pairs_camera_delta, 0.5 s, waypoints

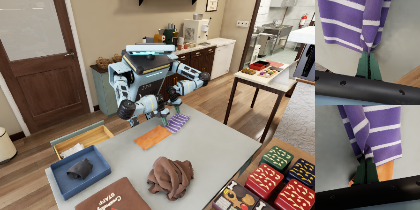R 61 145 1350, 30 90 30, 77 -4 -64, 2. L 179 55 1508, 33 82 47, -76 -6 65, 2. Base. Camera 1649, 0 -86 -51

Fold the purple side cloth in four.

R: position x=-1 y=+1 z=+0 rotation rx=-0.1 ry=+0.0 rz=+0.0 grip=-2 | L: position x=+0 y=+2 z=+0 rotation rx=-0.1 ry=+0.0 rz=+0.0 grip=-1
